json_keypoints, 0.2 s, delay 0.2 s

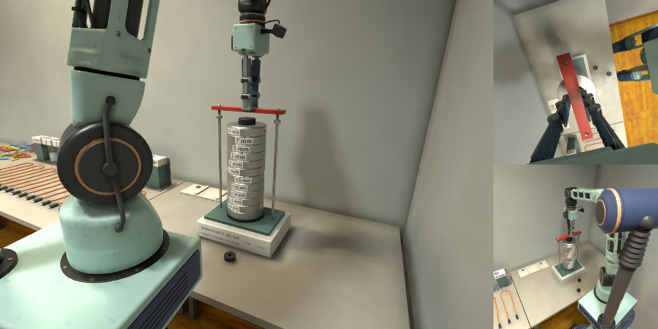R 459 -64 403, 0 0 -100, -99 11 0, 27. Base. Camera -240 -299 465, 90 31 -31, 33 -94 2
{"arm": {"points": [458.7, -64.2, 523.0, 482.1, -66.1, 403.0, 435.2, -61.1, 403.0]}, "base": [0.0, 0.0, 0.000]}

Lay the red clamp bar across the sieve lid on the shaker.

{"arm": {"points": [458.0, -63.8, 506.7, 475.4, -65.0, 386.7, 440.7, -61.3, 386.7]}}
